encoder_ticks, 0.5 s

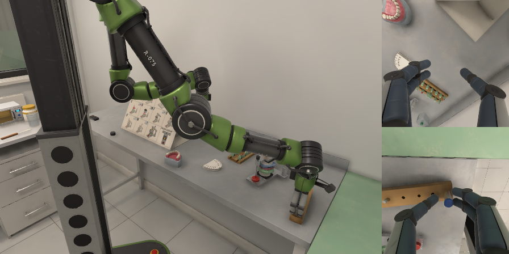R joints 17 24 52 36 -61 107, 616 -334 49, -4 -4 -100, -74 -67 5, 24, tips 0 -21 146, 12 20 146, -12 20 146. L joints -11 -6 110 -40 -95 -105, 439 223 162, 0 0 -100, 34 94 0, 56, tips 0 37 146, 12 -36 146, -12 -36 147. Torso joints 826. Base. Camera 111 -877 639, 22 88 -41, 97 -24 0
2244,2325,2644,2460,1352,3266,24,0,-21,146,12,20,146,-12,20,146,1923,1977,3299,1595,971,848,56,0,37,146,12,-36,146,-12,-36,147,826,0,0,2048

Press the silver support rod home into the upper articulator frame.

2244,2325,2645,2460,1352,3267,7,0,-12,146,12,12,146,-12,11,146,1923,1977,3299,1595,971,848,56,0,37,146,12,-37,146,-12,-37,147,826,0,0,2048
